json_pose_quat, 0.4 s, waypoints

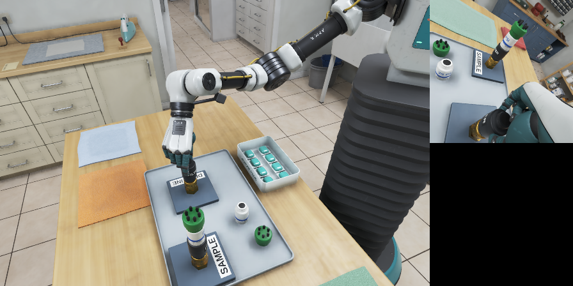R 547 -487 126, 0 0 -100, 92 38 -1, 22, tips 14 21 124, 15 73 125, 7 44 70, -10 40 62, -21 39 56. Base. Camera 970 -123 656, -65 -42 -64, -51 86 -5
{"arm": {"position": [0.547, -0.487, 0.126], "rotation": [0.001, -0.556, -0.831, 0.002], "gripper": 0.022, "thumb": [0.014, 0.021, 0.124], "index": [0.015, 0.073, 0.125], "middle": [0.007, 0.044, 0.070], "ring": [-0.010, 0.040, 0.062], "little": [-0.021, 0.039, 0.056]}, "base": [0.000, 0.000, 0.000]}

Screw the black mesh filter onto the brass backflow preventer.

{"arm": {"position": [0.548, -0.487, 0.126], "rotation": [0.001, -0.833, -0.553, 0.001], "gripper": 0.007, "thumb": [0.017, 0.039, 0.120], "index": [0.018, 0.053, 0.120], "middle": [0.007, 0.044, 0.066], "ring": [-0.010, 0.040, 0.058], "little": [-0.021, 0.040, 0.053]}}
